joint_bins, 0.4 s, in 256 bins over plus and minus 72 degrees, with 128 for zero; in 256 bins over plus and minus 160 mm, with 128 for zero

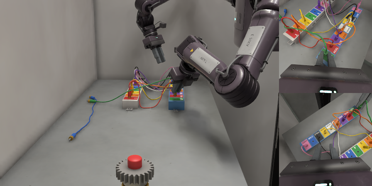R joints 118 50 -138 89 -78 41 -30, 422 -329 152, -38 22 -90, 51 86 0, 27. L joints 27 33 -60 123 -54 -49 70, 352 -64 80, 31 -54 -79, -87 -49 0, 13. Torso joints 791. Base. Camera 380 1213 437, 9 -96 -28, -100 -9 -1

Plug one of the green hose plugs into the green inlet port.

128 128 128 128 128 128 128 61 127 129 127 128 132 128 125 0 128 128 128 128
